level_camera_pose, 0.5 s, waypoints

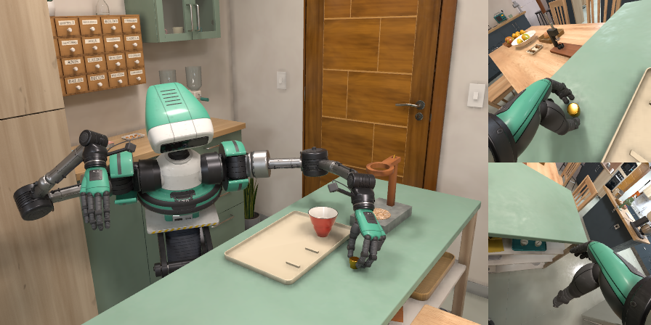R -406 518 1127, 0 100 0, 24 0 -97, 96, tips 15 -12 123, 21 106 124, 4 106 125, -13 107 122, -28 104 102. L 291 647 1075, -28 95 -10, -32 0 95, 39, tips 15 -19 124, 24 -74 126, 6 -73 126, -10 -41 62, -22 -40 56. Base. Camera 674, -1 31 95, 100 3 0
R398629532500600500524500403096t500500500i500500500m500500500r500500500l500500500 L573662519472595490468500595039t500500500i500500500m500500500r500500500l500500500 B500500500

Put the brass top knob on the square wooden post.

R398630531500600500524500403096 L572662519498600499468500595040r500500503l500500502
